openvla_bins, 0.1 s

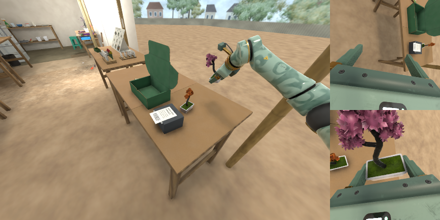R 279 -187 589, -5 9 100, 67 -73 10, 85. L -389 65 176, 12 10 99, 88 -47 -6, 110. Base. Head -12 42. Camera 1173, 0 -74 -67

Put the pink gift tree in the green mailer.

128 128 128 128 128 128 182 128 128 128 128 128 128 255 133 140 123 128 128
